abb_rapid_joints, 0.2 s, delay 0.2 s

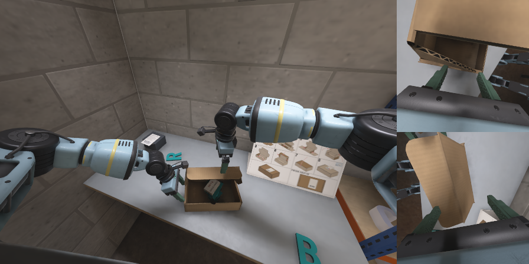R joints 105 15 -102 85 94 -79 -30, 487 -38 251, 9 1 -100, 98 15 9, 110. L joints 95 39 -119 104 90 -38 -22, 417 120 94, 6 -41 -91, -99 -13 0, 69. Torso joints 520. Base. Camera 95 10 660, 81 9 -58, 11 -99 0
T_ROB_R: MoveAbsJ [104.9,15.4,-101.8,85.1,94.2,-78.7,-29.6], vmax, fine, tool0;
T_ROB_R: g_MoveTo 110.0;
T_ROB_L: MoveAbsJ [94.7,39.0,-118.9,103.7,90.3,-37.7,-21.6], vmax, fine, tool0;
T_ROB_L: g_MoveTo 68.9;
Set_torso [519.6];
Set_base [0.0,0.0,0.0];

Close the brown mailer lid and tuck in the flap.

T_ROB_R: MoveAbsJ [104.1,15.0,-101.8,83.7,94.6,-78.9,-30.7], vmax, fine, tool0;
T_ROB_L: MoveAbsJ [94.0,38.6,-118.9,103.1,90.0,-37.3,-21.6], vmax, fine, tool0;
Set_base [0.1,0.1,0.0];
